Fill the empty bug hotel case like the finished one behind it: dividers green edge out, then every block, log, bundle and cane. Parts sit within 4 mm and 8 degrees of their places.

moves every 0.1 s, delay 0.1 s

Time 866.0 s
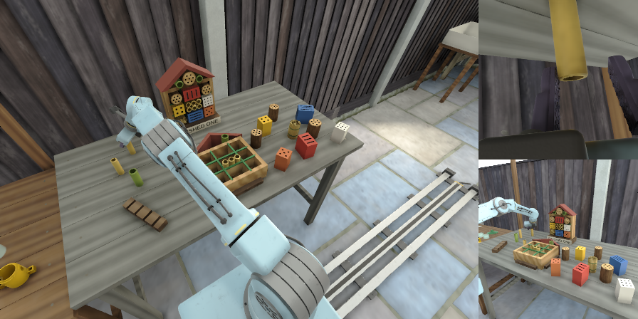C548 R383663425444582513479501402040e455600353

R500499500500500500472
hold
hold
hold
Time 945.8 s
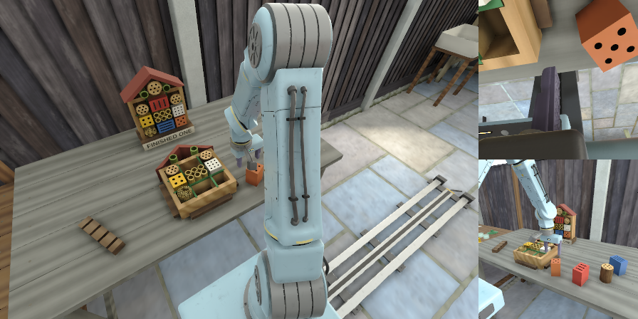C548 R507652383500600500585500553065e522536337

R550500528500509500500
R545501525500508500500
R537503520500506500500
R529505515500504499500
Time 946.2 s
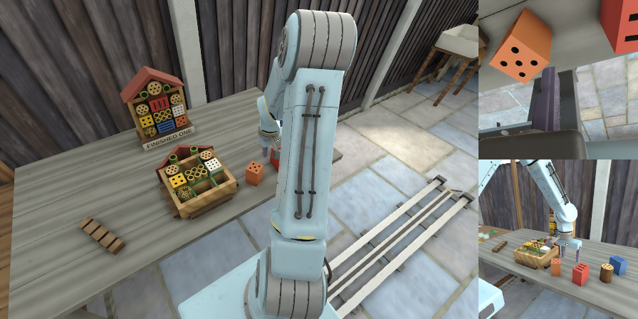C548 R526652394500600500591500542065e530539341

R518507510
R509507506501501500500
hold
hold
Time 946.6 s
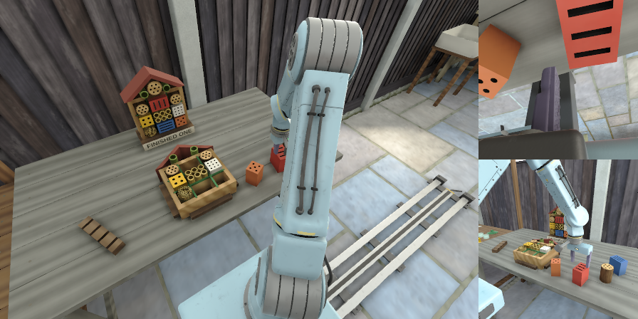C548 R535655399500600501592500538065e534542344

R500500500
hold
hold
hold
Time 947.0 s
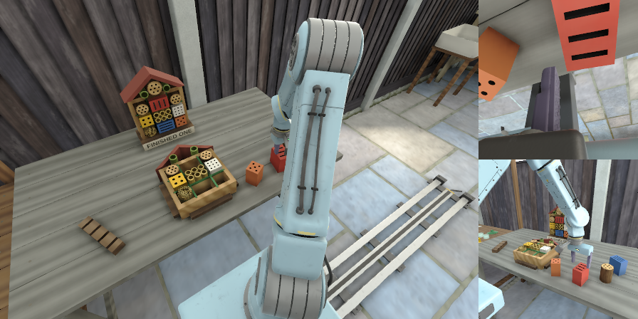C548 R535655399500600501592500538065e535542345

R499503503
R498507506
R498512509
R498515509500501500500
R500513506
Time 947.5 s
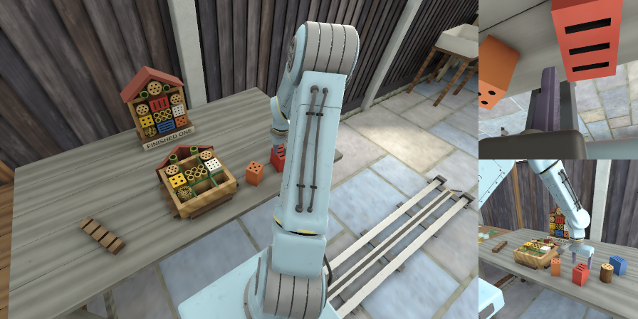C548 R535658401500600501592500538065e534545347

R501509503500500500500
R502504501
hold
hold
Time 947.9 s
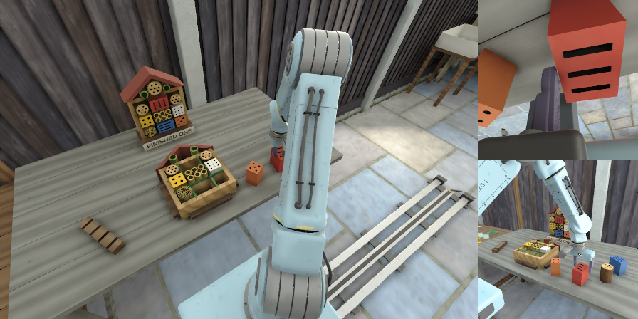C548 R535662403500600501593500538065e535548351

R500500499500500500472
hold
R500500500
hold
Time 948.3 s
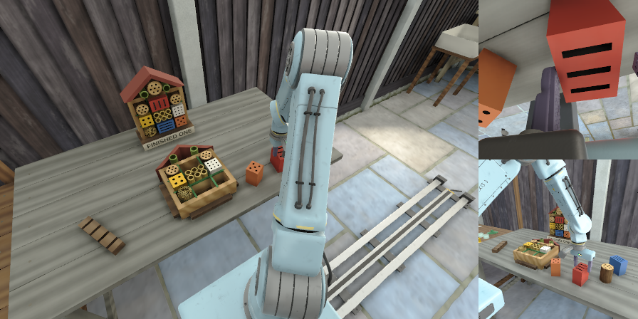C548 R535662403500600501593500538054e535548351

hold
hold
hold
hold
R500495500
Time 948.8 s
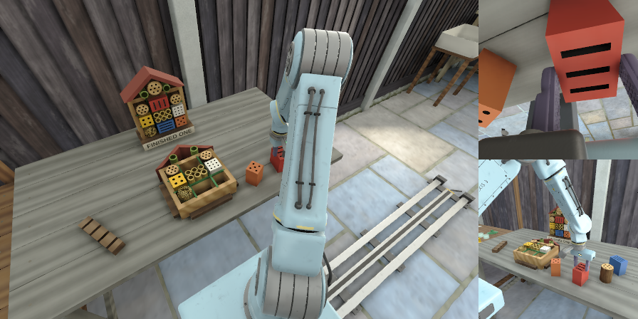C548 R535662403500600501593500538047e535548351

R500487500
R500476500
R499466500
R498459500
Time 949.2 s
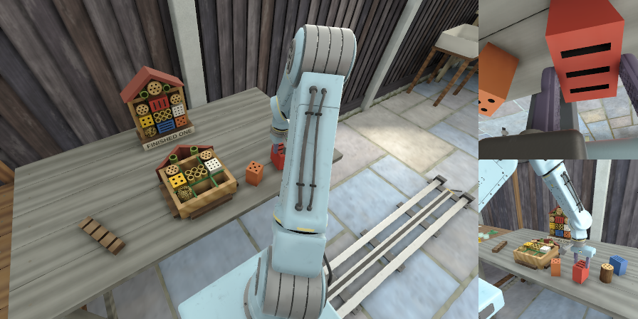C548 R535655403500600501593500538047e534543345

R496459500500502500500
R487468499500507500500
R475480498500512500500
R461489497500518500500
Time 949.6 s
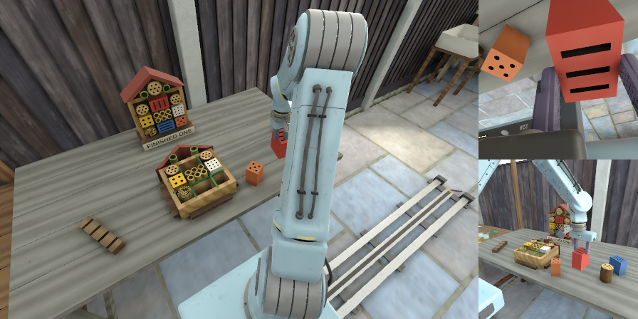C548 R532640403500600501594500533047e531537339

R450496495499523500500
R442499494499526500500
R440500494500528500500
R440499494500529500500
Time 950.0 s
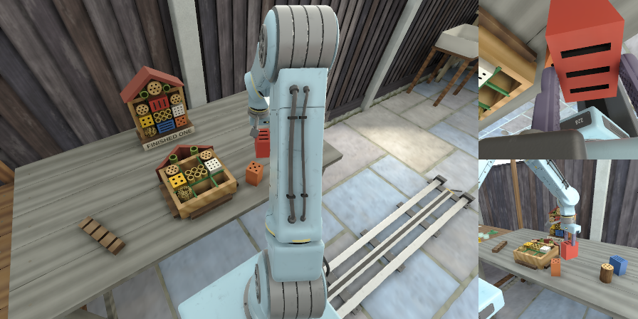C548 R511637400500600500600500501047e519535336

R439499495500528500500
R439499495500528500500
R439499494500529500500
R441499494500528500500
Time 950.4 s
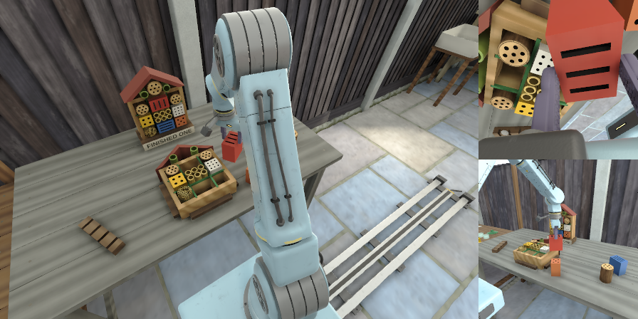C548 R484637398500600501591500458047e502537334

R443499495500527500500
R450500495500524500500
R458502496500520500500
R471508497500514501500
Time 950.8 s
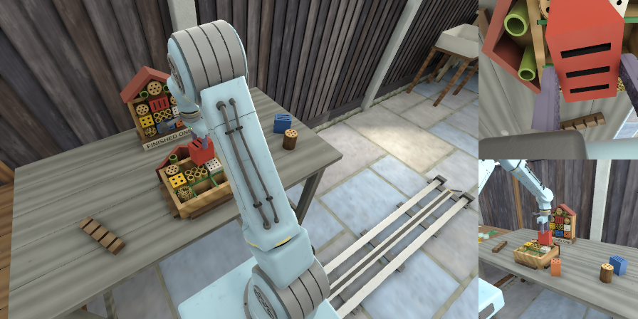C548 R457637395501600501564500423047e484542332

R481513499500509501500
R491513500
R497510500500501500500
hold
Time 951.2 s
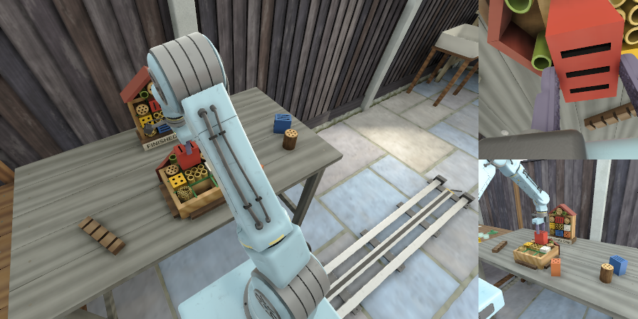C548 R450641394500600501555500416047e480545333

R501502500
hold
hold
R500502500
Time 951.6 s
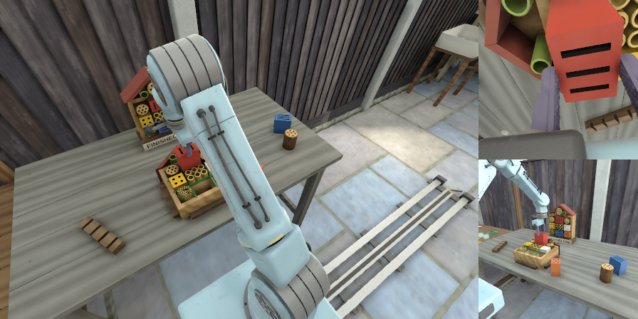C548 R450643394500600501555500416047e480545333

R500505500
R501509500
R501511500
R500515500
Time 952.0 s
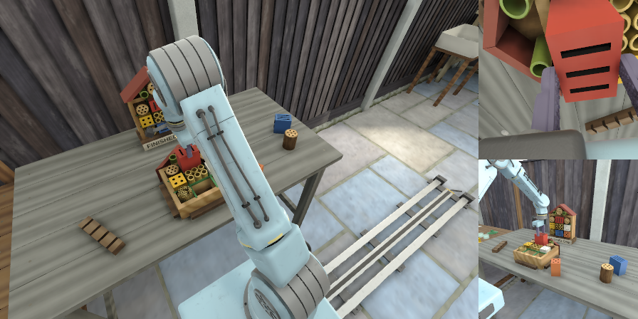C548 R450645394500600501555501416047e479546334

R499520500
R500522500501501499500e496509509
R500521500e497509509
R500515500500500500500e497507506
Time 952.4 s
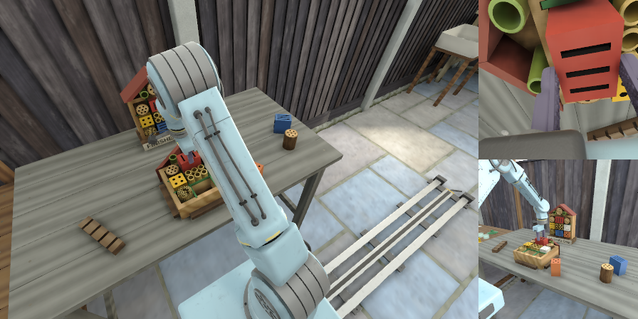C548 R450654394501600501554501416047e477550337

R500509500
R500504500
R500501500500500500510
R500501500500500500505
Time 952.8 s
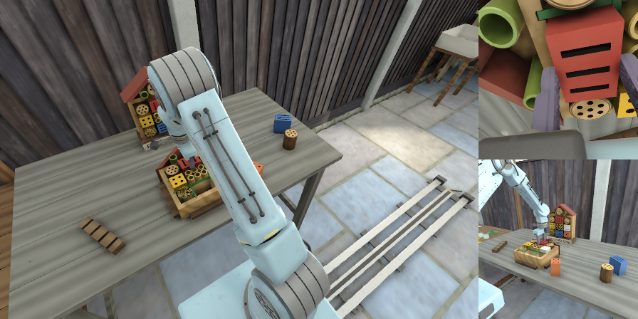C548 R450658394501600501554501416047e476552339

hold
hold
hold
hold
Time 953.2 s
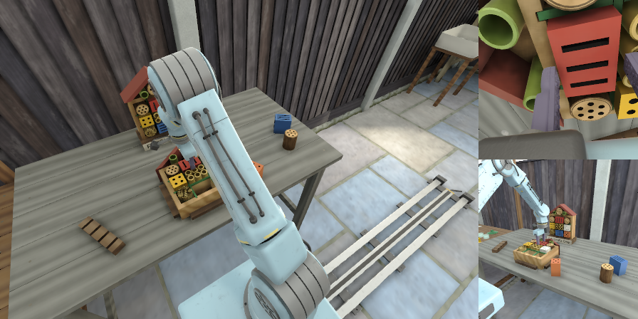C548 R450659394501600501554501416052e476552340

hold
R500495501
R500489502500500500520
R502484503
R507484504
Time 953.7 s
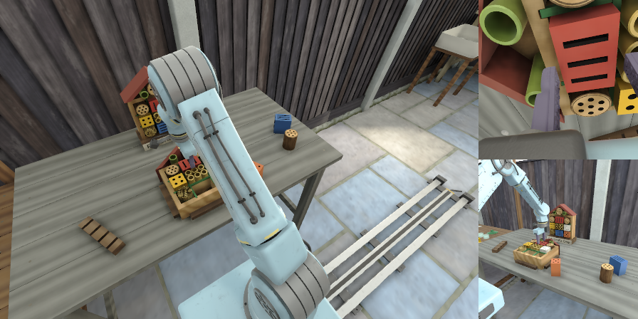C548 R450655395501600501554501416059e477551338

R518489508
R529496512
R540500517
R547501521
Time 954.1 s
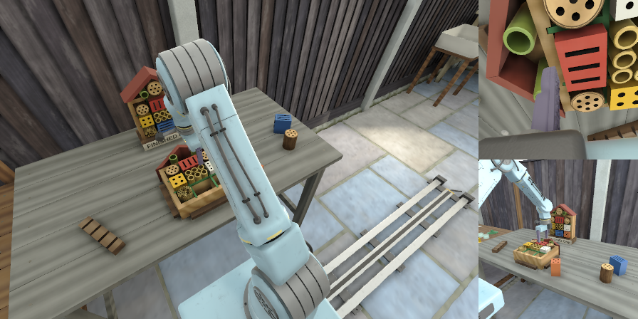C548 R458652398501600501554501416072e482549339

R552501523
R555501524
R554500524
R554500524
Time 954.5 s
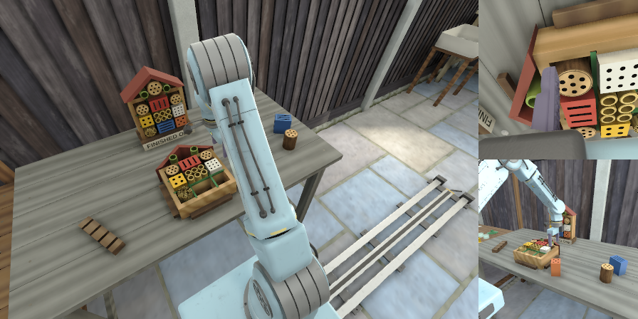C548 R483652410501600501554500416072e496549348

R553501524
R554500524500500500500
R554500524
R555501524
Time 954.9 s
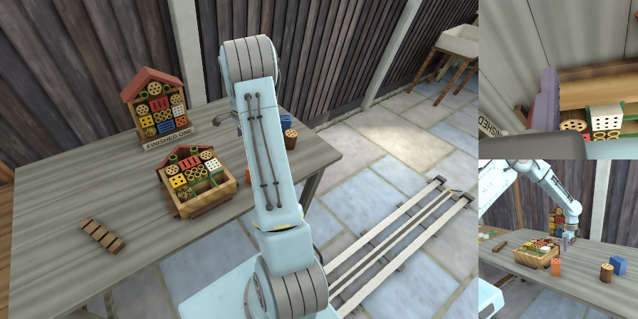C548 R503652419501600501554500416072e506552353

R554501524
R553500523
R549500522
R544501520
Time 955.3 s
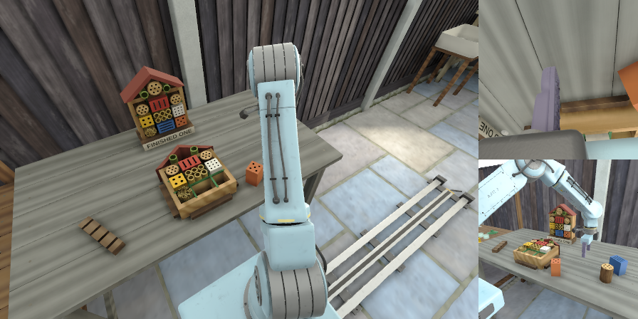C548 R530652431501600501554500416072e522560362

R535504516
R526506512
R517507507
R510506504
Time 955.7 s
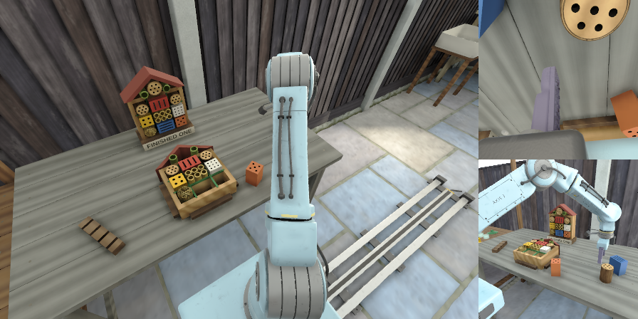C548 R543654437501600501554500416072e528565366

R503503502
hold
hold
R500500500
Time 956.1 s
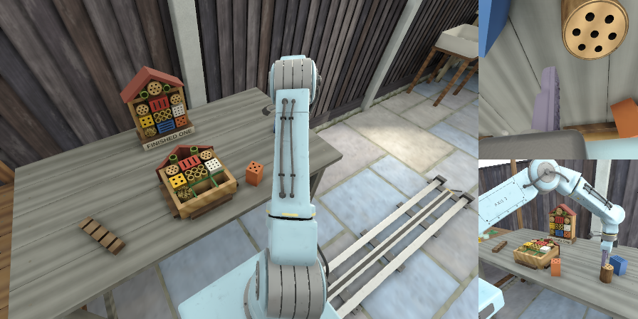C548 R546655438501600501554500416072e530567367

R501501500500499500500
R503503500500496500500
R505507501500493500500
R507512502499490500500e511508503
